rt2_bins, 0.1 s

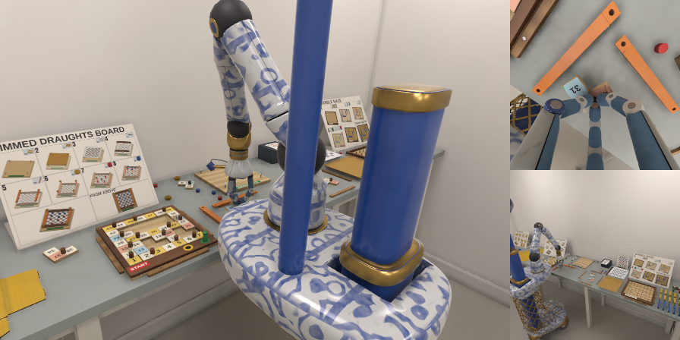R 356 -60 60, 0 0 -100, 27 -96 0, 7, tips 0 -11 146, 10 6 146, -10 6 146. Base. Camera -388 562 542, 68 -64 -36, -67 -74 3

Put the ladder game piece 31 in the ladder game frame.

0 134 144 131 127 128 149 255 128 130 127 127 127 127 129 127 127 128 128 128
